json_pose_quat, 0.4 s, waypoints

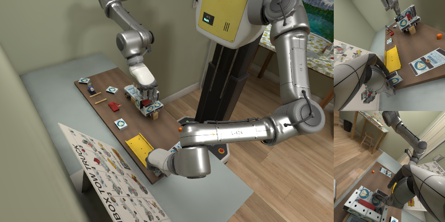R 520 33 999, 1 4 -100, 4 100 4, 15, tips 15 29 134, 17 73 136, 7 47 75, -11 43 69. L 643 272 891, 0 -4 -100, -26 97 -4, 0, tips 18 -38 122, 19 -63 123, 7 -47 77, -11 -43 68. Base. Camera 879 525 1535, -49 -51 -70, -77 64 7
{"right": {"position": [0.520, 0.033, 0.999], "rotation": [0.007, 0.021, 1.000, 0.018], "gripper": 0.015, "thumb": [0.015, 0.029, 0.134], "index": [0.017, 0.073, 0.136], "middle": [0.007, 0.047, 0.075], "ring": [-0.011, 0.043, 0.069]}, "left": {"position": [0.643, 0.272, 0.891], "rotation": [0.002, 0.130, -0.991, 0.022], "gripper": 0.000, "thumb": [0.018, -0.038, 0.122], "index": [0.019, -0.063, 0.123], "middle": [0.007, -0.047, 0.077], "ring": [-0.011, -0.043, 0.068]}, "base": [0.000, 0.000, 0.000]}

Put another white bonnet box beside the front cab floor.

{"right": {"position": [0.546, -0.038, 1.037], "rotation": [0.004, 0.021, 1.000, 0.018], "gripper": 0.014, "index": [0.017, 0.073, 0.135], "middle": [0.007, 0.047, 0.079], "ring": [-0.011, 0.043, 0.070]}, "left": {"position": [0.635, 0.261, 0.937], "rotation": [0.002, 0.121, -0.992, 0.019], "thumb": [0.019, -0.050, 0.118], "index": [0.021, -0.053, 0.119], "middle": [0.007, -0.047, 0.072], "ring": [-0.011, -0.044, 0.063]}}
